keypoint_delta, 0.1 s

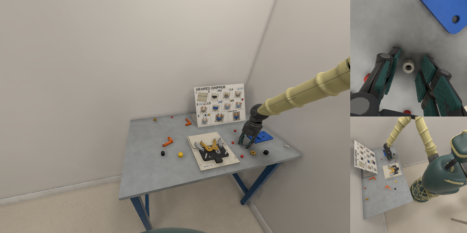R 443 557 516, 0 100 0, 68 0 -74, 36. Base. Camera 576, 0 57 82, 100 0 0

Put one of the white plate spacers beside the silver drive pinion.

R500500500524500474475501527 B500500500
